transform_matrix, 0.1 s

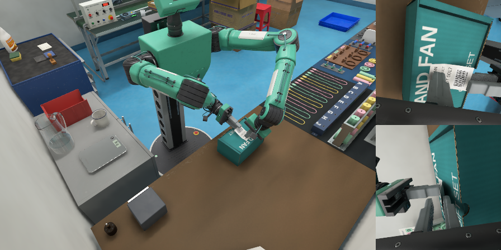R 500 45 124, 96 12 -27, -26 -5 -96, 18. L 561 50 114, -40 -6 -91, -91 -12 41, 0. Base. Camera 990 -567 931, -58 38 -72, 58 81 -5
right matrix: 0.128 -0.262 0.956 0.500 -0.992 -0.048 0.120 0.045 0.015 -0.964 -0.266 0.124; gripper: 0.018
left matrix: 0.128 -0.906 -0.404 0.561 -0.992 -0.116 -0.056 0.050 0.004 0.408 -0.913 0.114; gripper: 0.000
base: 0.000 0.000 0.000

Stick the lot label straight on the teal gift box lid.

right matrix: 0.129 -0.280 0.951 0.481 -0.992 -0.050 0.120 0.039 0.014 -0.959 -0.284 0.133
left matrix: 0.130 -0.906 -0.404 0.561 -0.992 -0.118 -0.054 0.050 0.001 0.407 -0.913 0.112
